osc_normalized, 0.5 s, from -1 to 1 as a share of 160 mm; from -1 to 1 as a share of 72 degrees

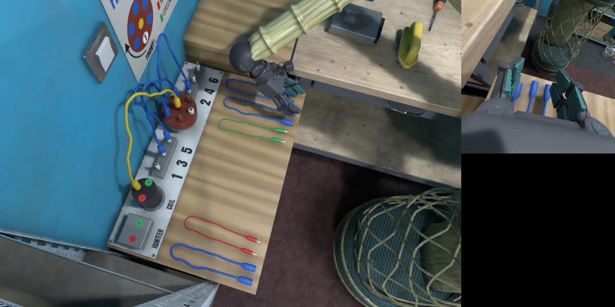R 688 -321 81, -74 10 -66, 13 99 0, 61. Camera 827 220 953, 4 -36 -93, -99 -15 2

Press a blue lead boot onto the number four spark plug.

[0.000, 0.023, -0.275, -0.004, -0.012, -0.018, 0.50]
